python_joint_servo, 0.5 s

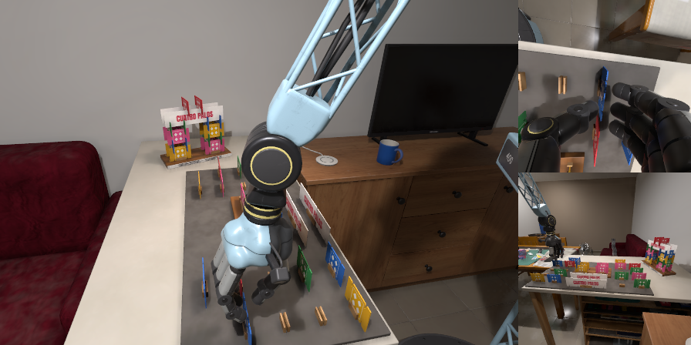R joints -36 43 -6 110 16 20 -20, 618 344 102, 10 9 -99, 79 60 13, 15, tips 0 -20 176, 30 19 178, 0 18 178, -30 18 178. Torso joints 630. Base. Camera 471 686 552, 31 -82 -47, -93 -36 2
arm.servo_j([-0.625, 0.750, -0.104, 1.921, 0.271, 0.355, -0.347])
arm.gripper.move(0.015)
arm.move_thumb(0.000, -0.020, 0.176)
arm.move_index(0.030, 0.019, 0.178)
arm.move_middle(0.000, 0.018, 0.178)
arm.move_ring(-0.030, 0.018, 0.178)
torso.move(0.630)
base.move(0.000, 0.000, 0.000)

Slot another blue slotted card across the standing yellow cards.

arm.servo_j([-0.675, 0.766, -0.143, 1.916, 0.295, 0.345, -0.267])
arm.gripper.move(0.016)
arm.move_index(0.030, 0.018, 0.178)
